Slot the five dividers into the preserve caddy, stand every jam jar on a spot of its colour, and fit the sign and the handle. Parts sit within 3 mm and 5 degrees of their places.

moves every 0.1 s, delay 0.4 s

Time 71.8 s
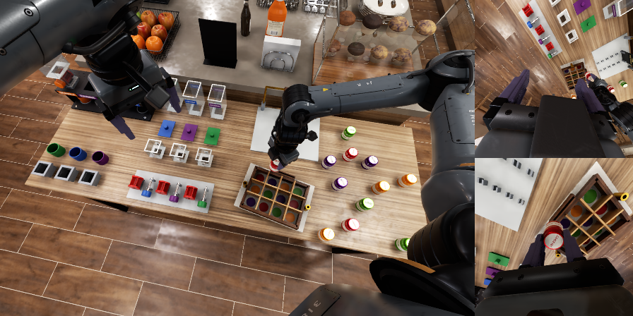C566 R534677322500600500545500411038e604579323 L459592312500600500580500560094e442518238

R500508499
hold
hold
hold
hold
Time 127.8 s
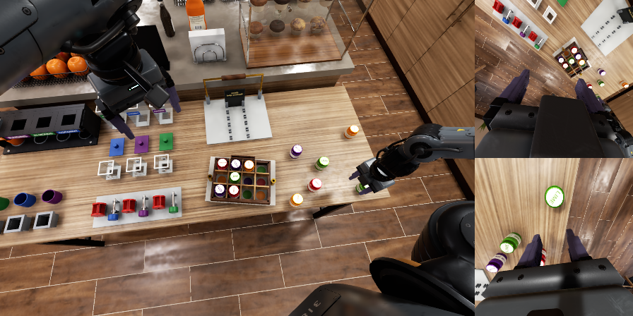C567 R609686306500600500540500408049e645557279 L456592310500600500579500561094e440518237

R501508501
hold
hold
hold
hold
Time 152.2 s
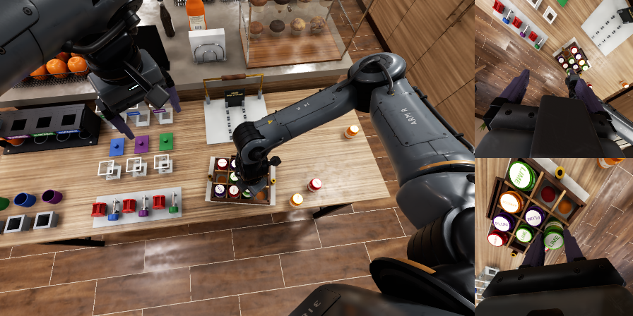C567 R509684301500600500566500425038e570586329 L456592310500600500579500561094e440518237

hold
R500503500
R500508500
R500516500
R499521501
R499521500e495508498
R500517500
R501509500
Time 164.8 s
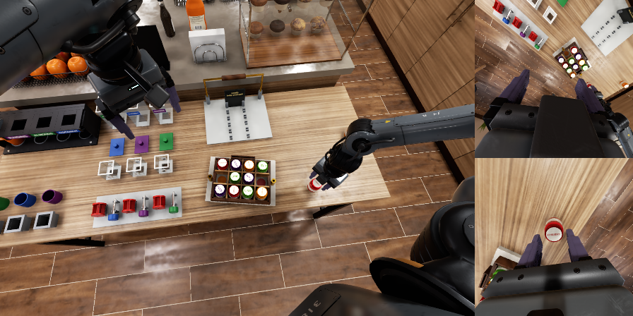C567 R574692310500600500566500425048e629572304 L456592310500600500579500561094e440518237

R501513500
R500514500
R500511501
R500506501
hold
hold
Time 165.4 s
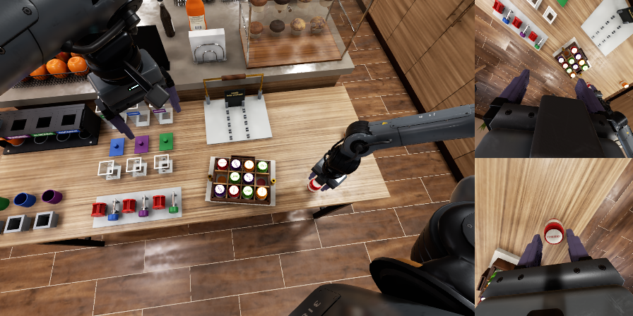C567 R574695310500600500566500425048e628573305 L456592310500600500579500561094e440518237

R500500500500500500460
R500500500500500500460
R500500500500500500460
hold
R500500500500500500490
R500500500500500500490
R500500500500500500490
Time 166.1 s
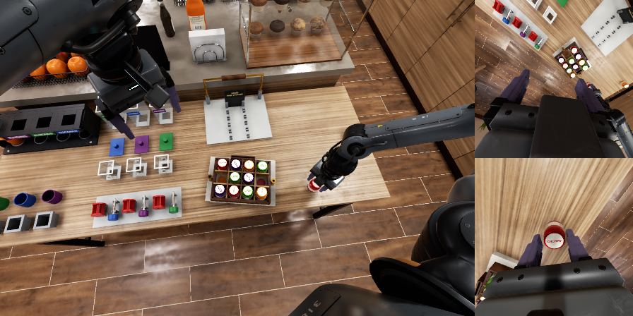C567 R574699310500600500566500425048e627575306 L456592310500600500579500561094e440518237

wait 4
R500491500
R500481500
R499473500
R495469500
R487472501
R478478502
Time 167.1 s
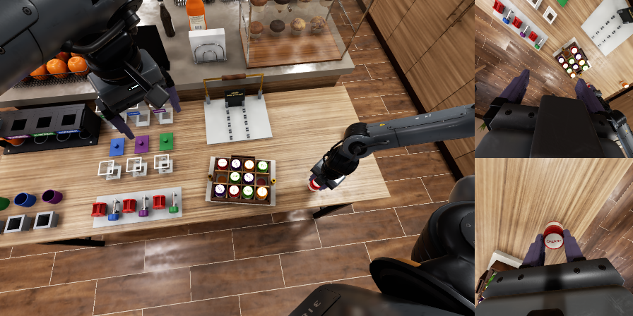C567 R574696310500600500566500425037e628574305 L456592310500600500579500561094e440517237

R467484502
R460489503e470508529
R455493503e462510532
R452494504e458510532
R451496501
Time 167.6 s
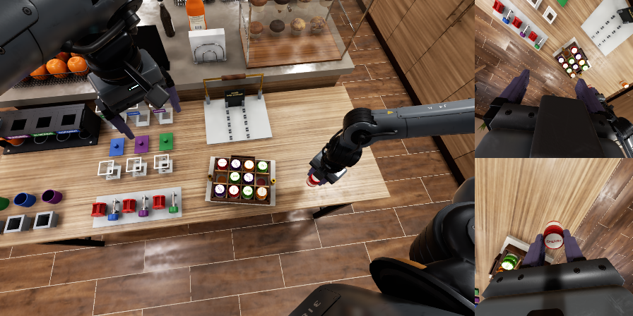C567 R567681311500600500566500425037e630570303 L456592310500600500579500561094e440517237

R451495504
R454497503
R457501503
R467507502
R478511501
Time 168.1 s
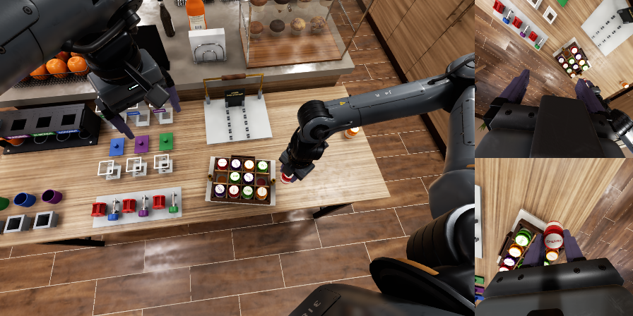C566 R545678315500600500565500424037e613576322 L460592314500600500580500560094e443518241

R489513501
R497513501
R501508500
hold
hold
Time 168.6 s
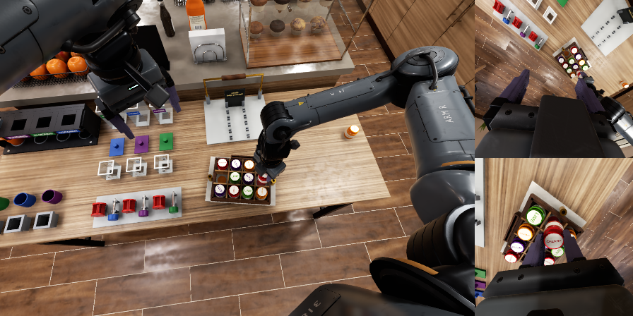C566 R527681316500600500565500424037e592581330 L460592314500600500580500560094e443518241

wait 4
R500503500
R500507500
R500515500e494504500
R499521500
R500521500
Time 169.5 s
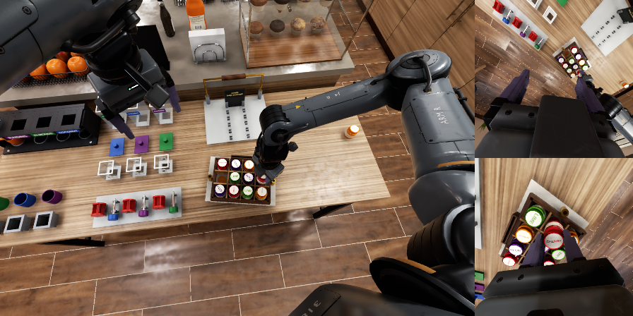C566 R526684317500600500565500424037e591583330 L460592314500600500580500560094e443518241

R500517500
R500509500
hold
hold
R500500500
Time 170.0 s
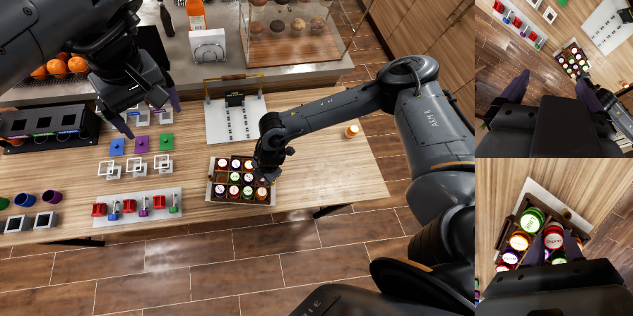C567 R522693313500600500566500425037e585586327 L456592310500600500579500561094e440518237

hold
hold
hold
R500500500500500500511
hold
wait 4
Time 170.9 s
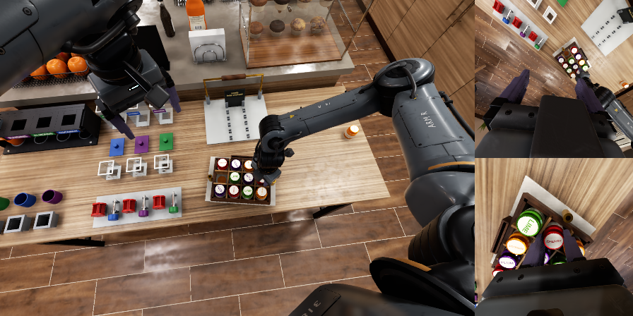C567 R522695313500600500566500425037e584587327 L456592310500600500579500561094e440518237

R500491500
R501480500
R506473504
R513472508
R526479515
R537488520
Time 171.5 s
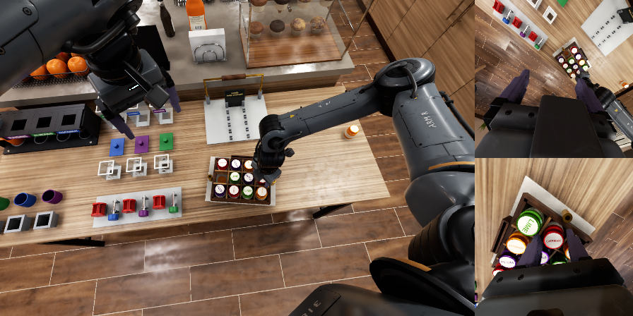C567 R522693313500600500566500425048e585586327 L456592310500600500579500561094e440518237

R543496523
R544501525
R545503525
R545503525
R545503525
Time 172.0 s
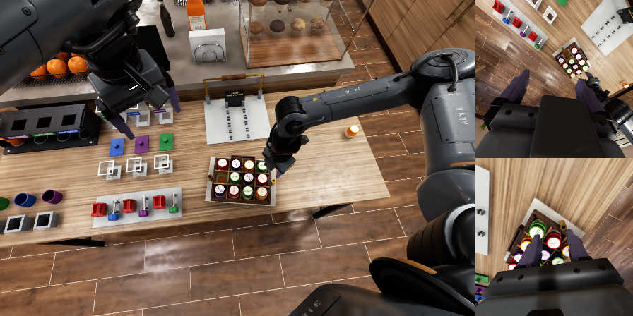C567 R533681319500600500566500425048e599579324 L456592310500600500579500561094e440518237

R544503525
R544503525
R544503525
R544503525
R544503525
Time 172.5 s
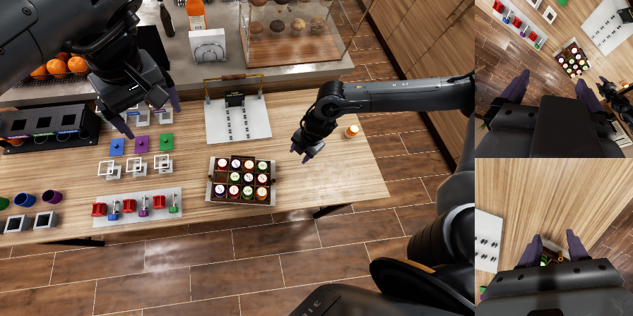C567 R558682334500600500566500425048e618574314 L456592310500600500579500561094e440518237

R544503525
R544503525
R545503525
R544503525
R544504524
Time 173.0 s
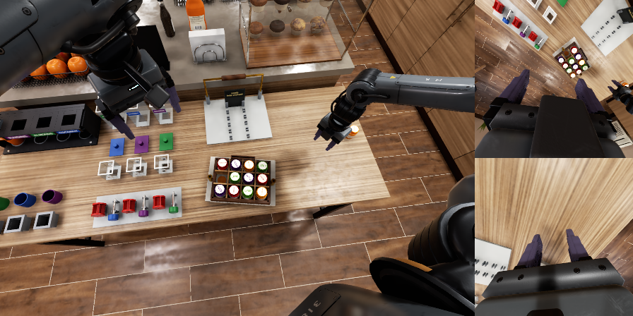C567 R581684346500600500566500425048e627571307 L456592310500600500579500561094e440518237

R543505524
R540509522
R533513519e486507512
R520514511
R507512506
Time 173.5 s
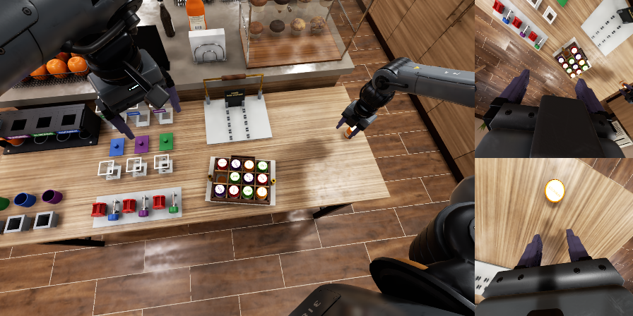C567 R608686362499600500566500425048e627571306 L456592310500600500579500561094e440518237

R502509500
hold
hold
hold
hold
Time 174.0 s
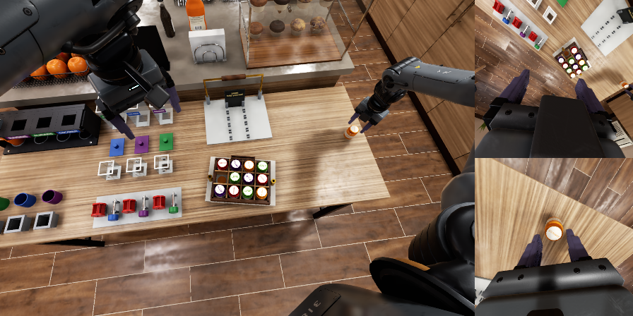C567 R622692370499600500566500425048e621576311 L456592310500600500579500561094e440518237

R500506500
R500512500
R499514500
R500511500
R500506500
R501502500
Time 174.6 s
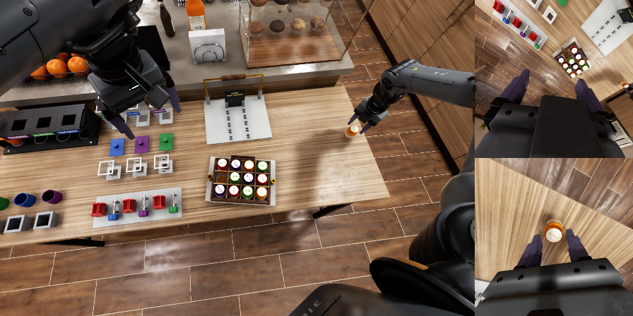C567 R623694370500600500566500425048e621576312 L456592310500600500579500561094e440518237

hold
hold
R500500500500500500460
R500500500500500500460
R500500500500500500460
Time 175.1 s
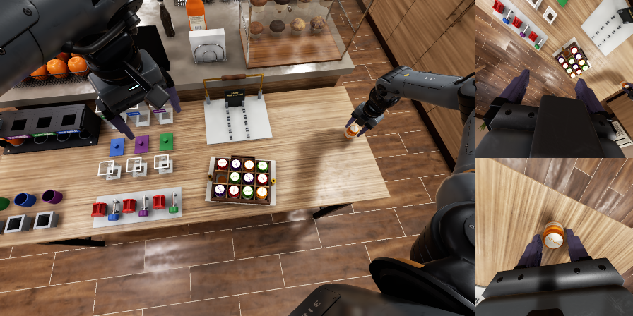C567 R623699370500600500566500425048e618579313 L456592310500600500579500561094e440518237

hold
hold
R500500500500500500460
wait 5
R500489500
R499477500
R499468498500501500500
R494466493500503500500
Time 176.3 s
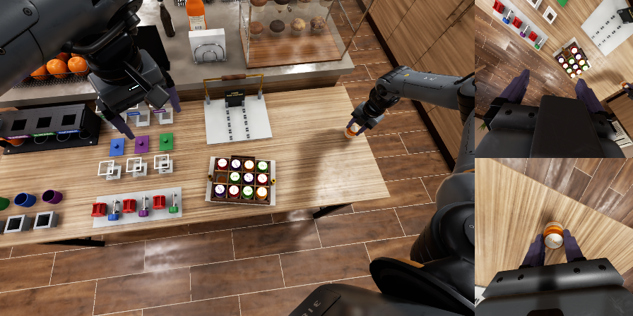C567 R622699370500600500566500425038e618579313 L456592310500600500579500561094e440518237

R485471482499504500500
R476479471499505500500
R470487463500506500500
R467492460500506500500
R465494459499506501500
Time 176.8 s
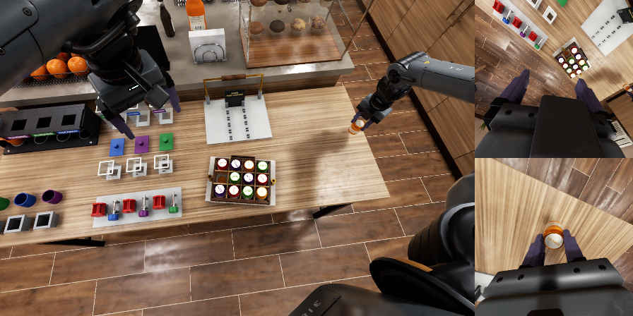C567 R620684368500600500564500423038e625572308 L456592310500600500579500561094e440518237

R465495459499506501500e509497485
R466496459499506500500e507499488
R465496459500506500500e504499492
R465495459500507501500e502499495
R466495458499507501500e500500499
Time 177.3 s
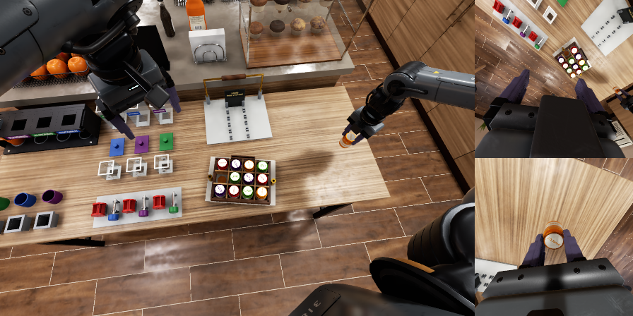C567 R605679349500600500556500417038e636567297 L456592310500600500579500561094e440518237

R466496458499506500500e498503503
R466496459500506500500
R465495460500506500500
R466496460499506500500
R468500462499506500500
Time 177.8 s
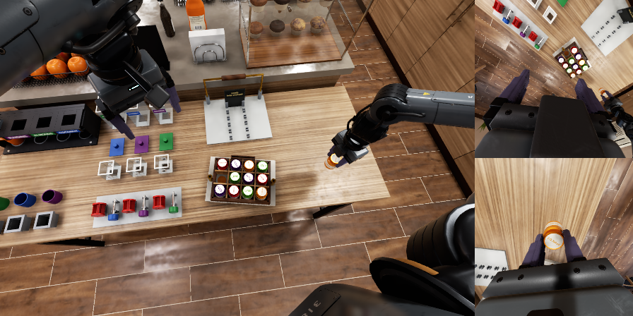C567 R584676323500600500544500410038e638566293 L456592310500600500579500561094e440518237

R472505465499505500500
R481508477500504500500
R490510489500503500500
R497507496
R499502499
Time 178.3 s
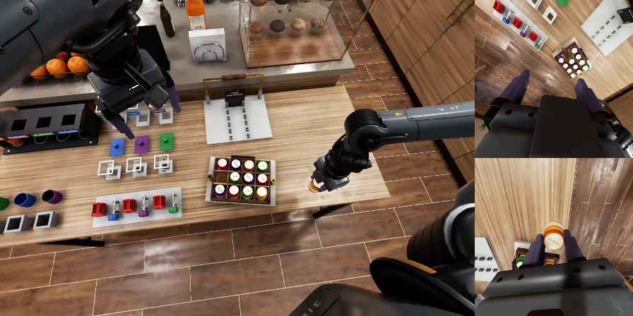C567 R565675301500600500533500406038e631569302 L456592310500600500579500561094e440518237

hold
hold
B501500501
B505502509
B514506523
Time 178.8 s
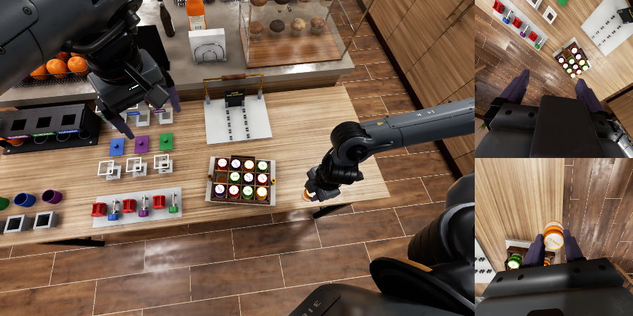C567 R561678296500600500530500405038e625573308 L456592310500600500579500561094e440517237

B523510539
B531514552
B536516561
B539518566
B540519567
B538518564
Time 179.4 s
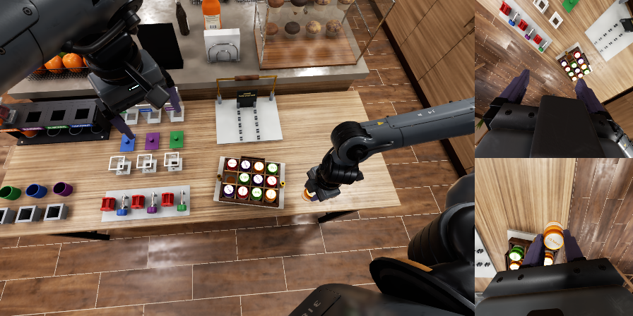C566 R565679294500600500529500404038e625574308 L460593308500600500580500560094e441519234

B533515556
B526511544
B518508530
B508504515
hold
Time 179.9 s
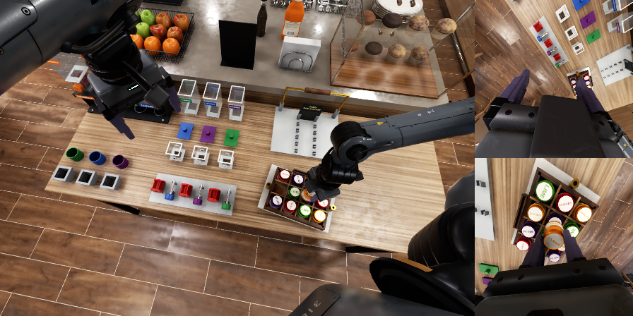C566 R563680298500600500530500404038e622575313 L458593313500600500580500560094e438519238

hold
R501499500500500501500
hold
R500500500
hold
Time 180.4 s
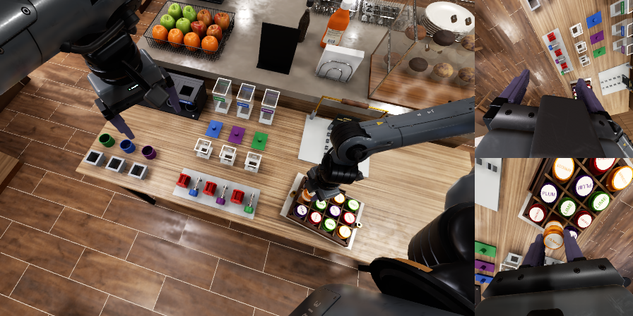C566 R563678297500600500529500404038e627573309 L458591312500600500580500560094e441517239

hold
hold
R499506500
R498512499
R499514499
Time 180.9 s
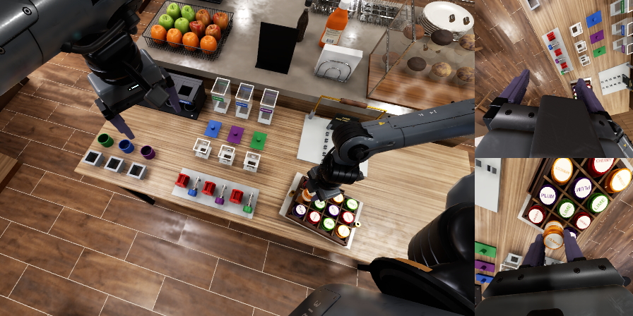C566 R563678297500600500529500404038e627572308 L458591312500600500580500560094e441517239

R500512499
R500506500
hold
hold
hold
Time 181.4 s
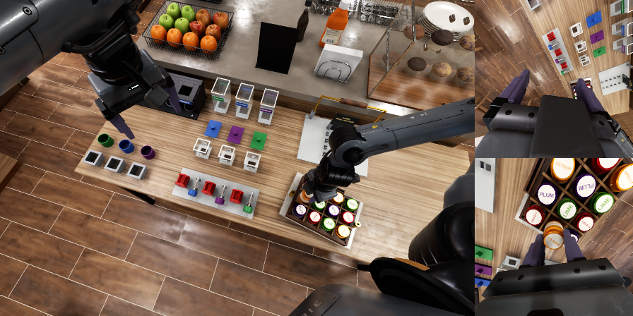C566 R562683297500600500529500404038e626574310 L458591312500600500580500560094e441517239

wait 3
R500503500
R500508500
R500516500500499500500
R500522500
R500521500
R500516500
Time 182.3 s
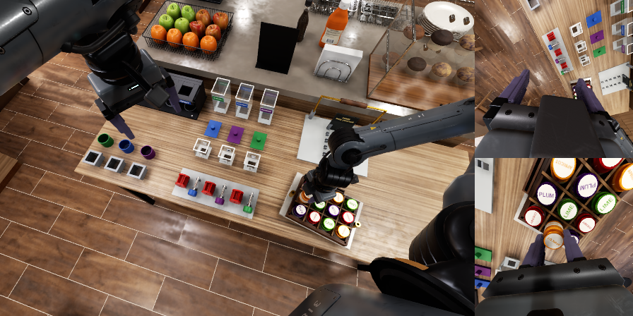C566 R562684297500600500529500404038e625575310 L458591312500600500580500560094e441517239

R501509500
hold
hold
R500500500
hold
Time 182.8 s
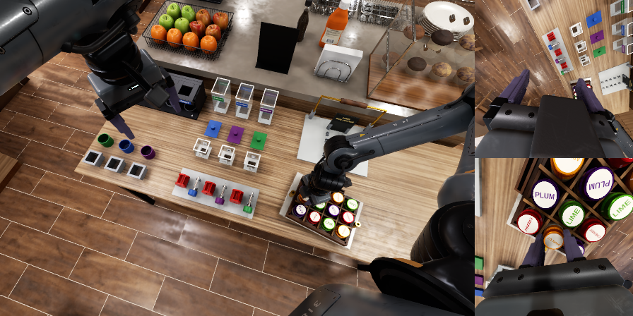C566 R562694297500600500530500405038e621579313 L458591312500600500580500560094e441517239

hold
hold
R500500500500500500511
hold
hold
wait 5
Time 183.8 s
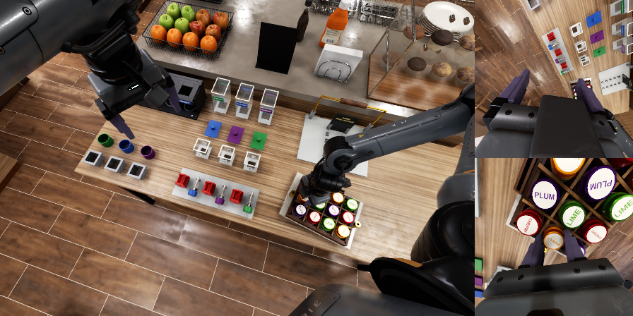C566 R562694297500600500530500405039e621579313 L458591312500600500580500560094e441517239

R500491500500500500465
R501480501500501500500
R505472506500503500500
R509468513500505500500
R515471524500507500500
R520476533500508500500
R524481539500509500500
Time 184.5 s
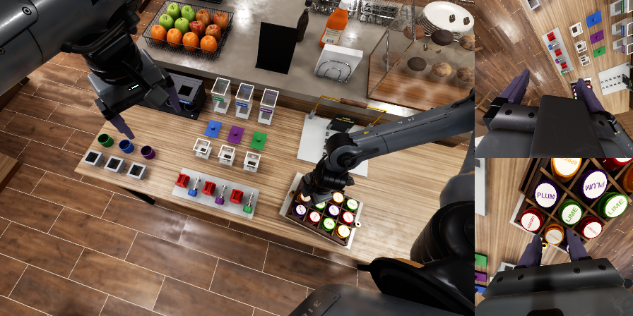C566 R563688298500600500529500404042e623577311 L458591312500600500580500560094e441517239

R525484541500509500500
R526486542500508499500
R526487542500508499500
R525487542500509500500
R526486541500509500500
